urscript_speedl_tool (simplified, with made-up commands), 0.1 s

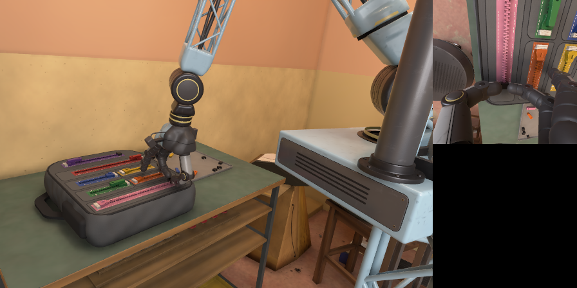R -98 363 766, -11 99 10, -70 -15 69, 9, tips 0 -18 159, 30 96 175, 0 15 161, -30 95 176. Base. Camera 1184, 3 30 95, 100 -9 0

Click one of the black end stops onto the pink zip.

speedl(in_tool([0.001, -0.006, 0.066, 0.00, 0.00, 0.00]), a=5)
rq_move(255)
set_thumb([0.000, 0.000, 0.000])
set_index([0.000, 0.000, 0.000])
set_middle([0.000, 0.000, 0.000])
set_ring([0.000, 0.000, 0.000])
set_base([0.000, 0.000, 0.00])
